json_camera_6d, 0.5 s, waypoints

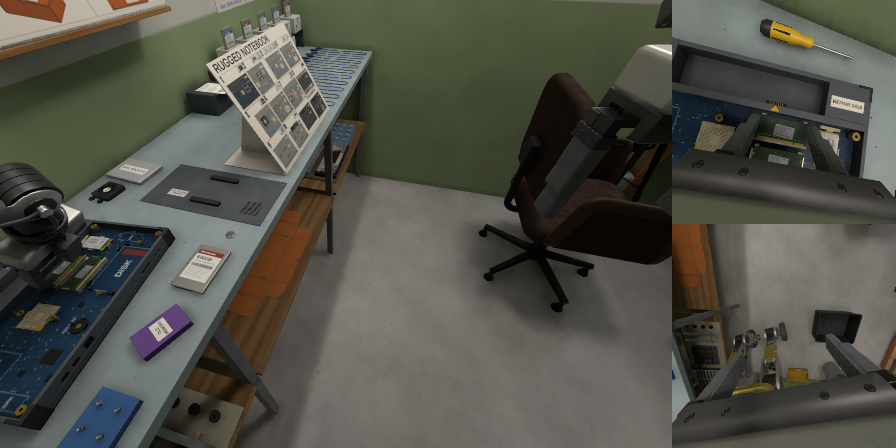R 257 -21 257, 0 69 73, 100 -2 2, 110. L -513 75 510, -47 56 68, 14 -72 68, 67. Base. Camera 1313, 0 -69 -72
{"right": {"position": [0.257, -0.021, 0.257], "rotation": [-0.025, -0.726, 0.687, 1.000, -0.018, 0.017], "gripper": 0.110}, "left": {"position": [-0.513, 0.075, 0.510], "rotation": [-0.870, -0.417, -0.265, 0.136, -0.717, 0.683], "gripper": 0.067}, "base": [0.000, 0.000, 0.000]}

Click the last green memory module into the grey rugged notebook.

{"right": {"position": [0.257, -0.021, 0.257], "rotation": [-0.025, -0.726, 0.688, 1.000, -0.018, 0.017], "gripper": 0.110}, "left": {"position": [-0.515, 0.074, 0.512], "rotation": [-0.870, -0.417, -0.264, 0.136, -0.717, 0.683], "gripper": 0.082}, "base": [0.000, 0.000, 0.000]}
